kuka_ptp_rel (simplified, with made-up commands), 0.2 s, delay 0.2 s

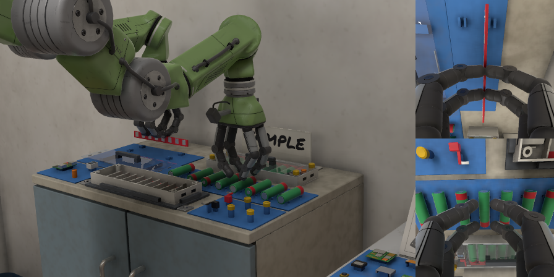R joints -4 -1 36 69 132 132 46, 511 -166 40, 0 0 -100, 1 100 0, 16, tips 18 -16 147, 18 16 147, -18 16 147, -18 -16 147. L joints -4 28 24 41 143 113 -34, 623 161 38, 1 0 -100, 100 -1 1, 0, tips 18 7 130, 18 -7 130, -18 -7 130, -18 7 130. Torso joints 804. Base. Camera -505 -939 427, 74 63 -24, 64 -77 -4

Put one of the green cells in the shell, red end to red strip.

R: PTP_REL {A1 -0.02, A2 0.23, A3 -0.14, A4 -0.20, A5 0.06, A6 -0.11, A7 0.10}
R: GRIP(15.7)
L: PTP_REL {A1 -4.66, A2 -9.89, A3 5.41, A4 7.50, A5 -2.96, A6 4.88, A7 1.70}
L: SET_thumb({thumb_x 0.0, thumb_y -0.9, thumb_z -0.3})
L: SET_index({index_x 0.0, index_y 2.1, index_z -1.2})
L: SET_middle({middle_x 0.0, middle_y 1.0, middle_z -1.0})
L: SET_ring({ring_x 0.0, ring_y -1.0, ring_z -1.0})
